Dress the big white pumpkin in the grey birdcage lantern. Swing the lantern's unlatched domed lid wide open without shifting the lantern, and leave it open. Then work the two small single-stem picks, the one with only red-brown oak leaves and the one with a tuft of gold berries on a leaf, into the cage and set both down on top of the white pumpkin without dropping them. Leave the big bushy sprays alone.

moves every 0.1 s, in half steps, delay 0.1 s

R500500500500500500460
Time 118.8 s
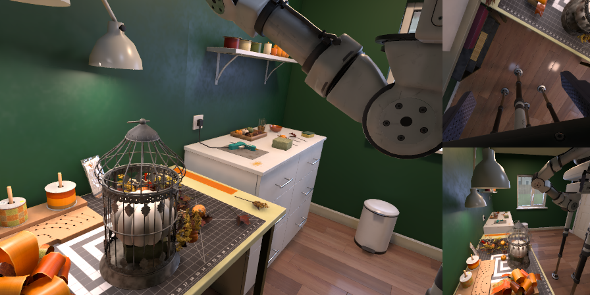C518 R497486306486599500491498600110e502468386

R500510511500502500460
R498524527500506500460
R494544549500510503500
R494562569500512503460e536530579
R492574585500516503460e558530597
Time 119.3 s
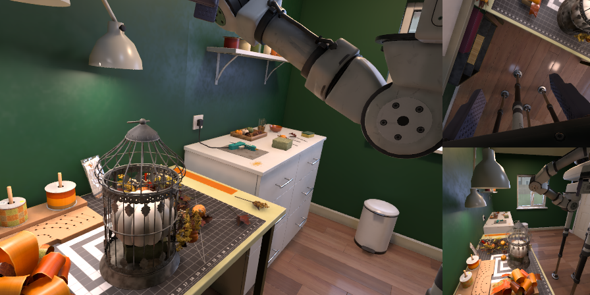C518 R496495315484599501498498600069e506473397

R493582595500518503461e575530603
R493586597500520503500e582536599
R493586597500520503500e593534591
R493588597501518504500e598536581
R493586597501518504500e591552571
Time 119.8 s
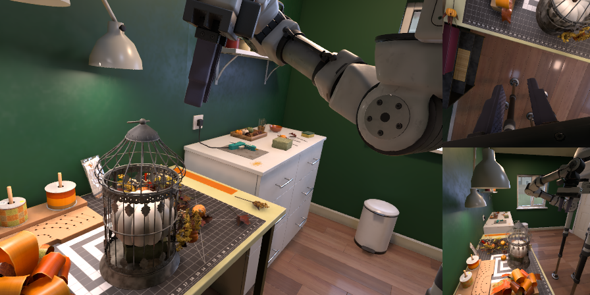C518 R494518341481598504516499599030e529483422

R493586597500520503500e601542561
R491586599500520503500e606540551
R493586597501518504500e599546541
R493588595501518504500
R490586583501518504500
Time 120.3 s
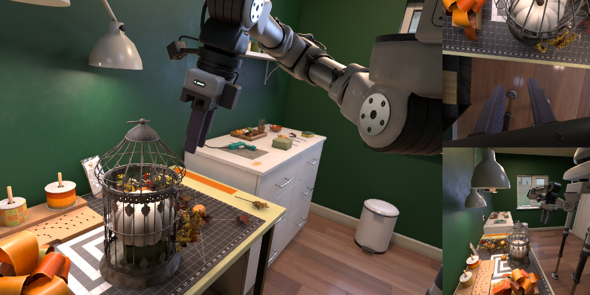C518 R492542367479598508533500594030e555497436

R488584563500516503500
R487572539501512501500
R490554518501508501500
R493532507501504501500
hold
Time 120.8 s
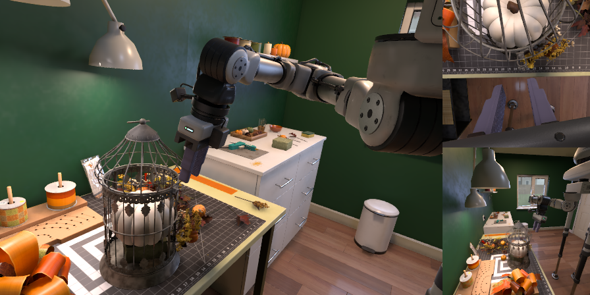C518 R489558376479597510542500591030e561508438

hold
hold
hold
R494514511501502504500
R491530522504504507500e520508503
R491538522504502507500
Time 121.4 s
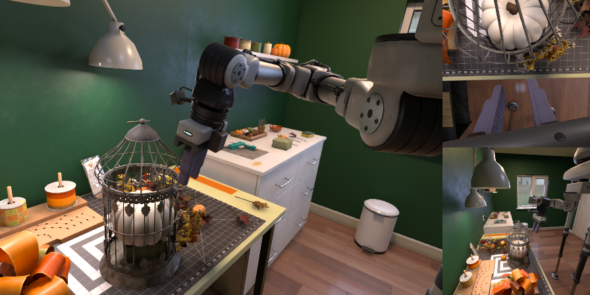C518 R488561378477597511543500590030e563509438

R491536517503502506500
R490532510
R493526507
R496514501
hold
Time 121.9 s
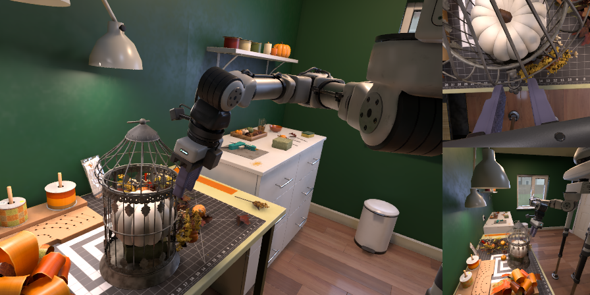C518 R486569381474596513544500590030e564513439

R500500500
hold
R500500500500500500497
R501500499500500500496
hold
R500500500500500500497
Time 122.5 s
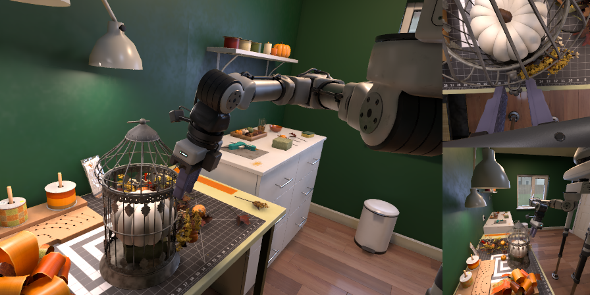C518 R486569381474596513544500590026e564513439

hold
R500500500500500500497
hold
R500500500500500500497
hold
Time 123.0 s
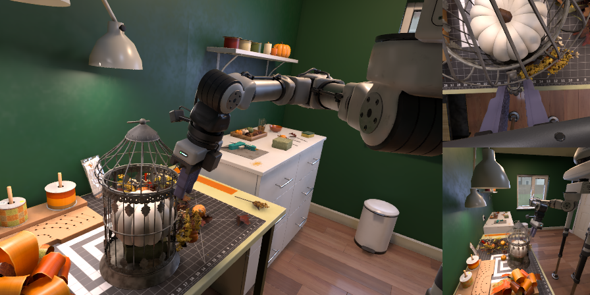C518 R486569381474596513544500590017e564513439

R500500500500500500497
hold
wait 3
R499508501
R499516501
R494520503
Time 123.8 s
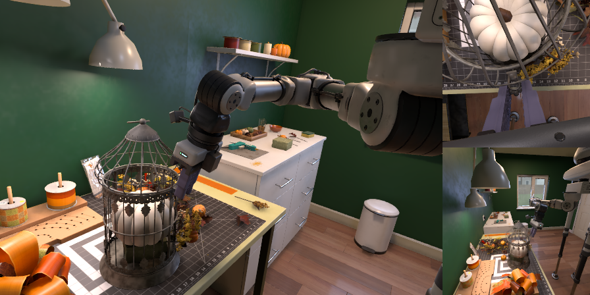C518 R486570381474596513544500590015e564514439

R493514504
R494492503501500501500
R496468504503500506500
R491442505505500511500
R486422508508500514500
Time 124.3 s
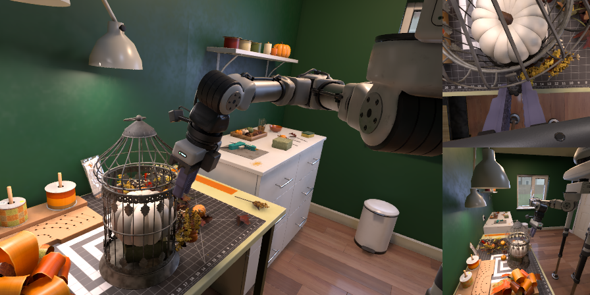C518 R485566382470594514544500590015e565512439

R473404512508500517500
R461394517509500519500
R447396525511500520500
R435402530512500522500e486456494
R424414536509500522500e482462492
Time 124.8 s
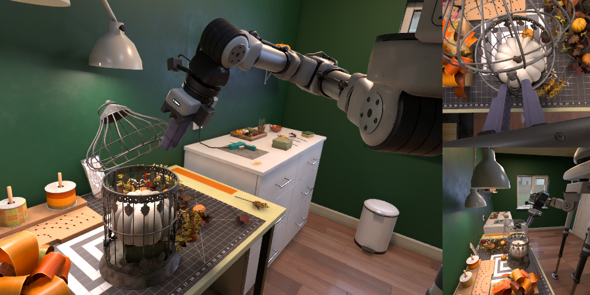C518 R473539387455586523544500590015e563500438

R415424541508500517500
R408438545507500513500
R402452548504500510500
R399468551503500509500
R396482553504500507500e447496487
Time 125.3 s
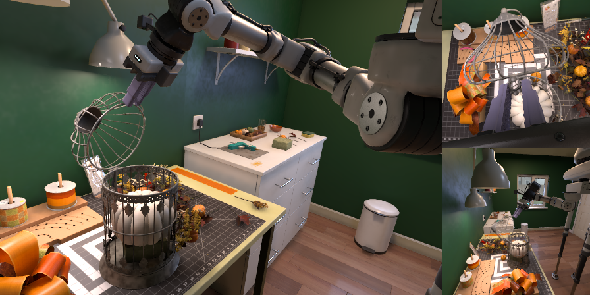C518 R449524399446580526544501590015e553496435

R395498555504500507500e445500486
R396512553505500509500
R399528551504500507500
R404542549504500507500
R411558545504500507500
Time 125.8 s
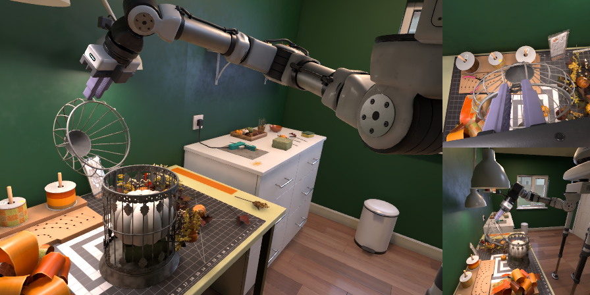C518 R421529413442576528544500590015e537500432

R418568541504500507500e452538484
R430576536504500507500e462538486
R442580529504500507500
R458574520
R470564515503500503500
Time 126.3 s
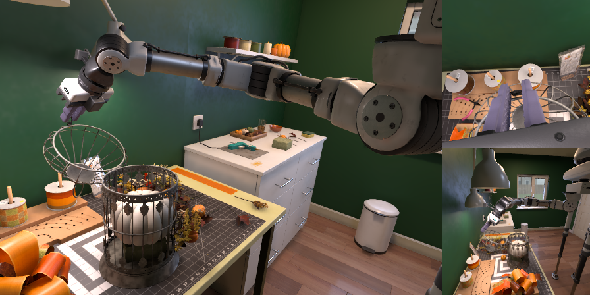C518 R404549421438573530544500590015e527511428

R481550509503500503500
R489536505
R494520503
R499506501501500501500
hold
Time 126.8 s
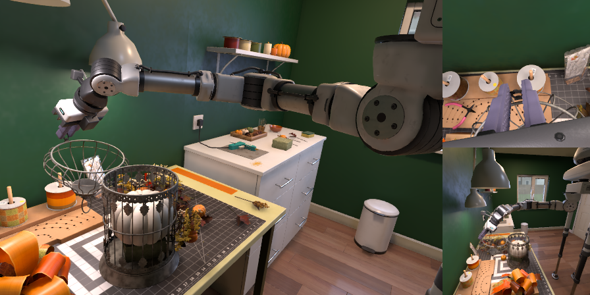C518 R401557423437571530544500590015e526516427

hold
hold
hold
R500500500500500500515
hold
hold
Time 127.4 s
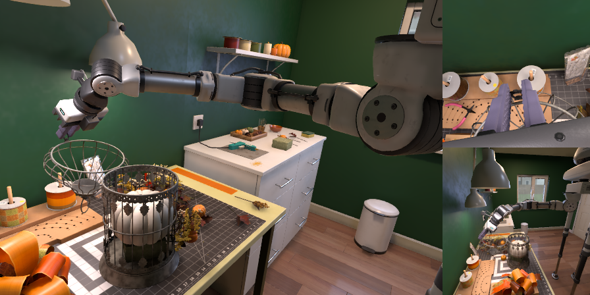C518 R401557423437571530543500590015e526516427

hold
hold
hold
R501500499
R510490496
R522478491
